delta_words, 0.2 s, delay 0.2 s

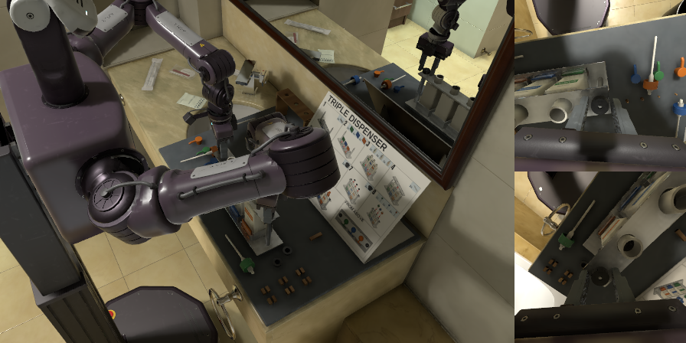R 41 910 698, 0 100 0, 23 0 97, 34. L -94 910 932, 0 100 0, -28 0 96, 35. Base. Camera 1080, 1 73 68, 100 -1 0

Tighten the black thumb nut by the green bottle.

R left 1 ccw 17 close 17 L down 1 ccw 17 close 18 B500500500
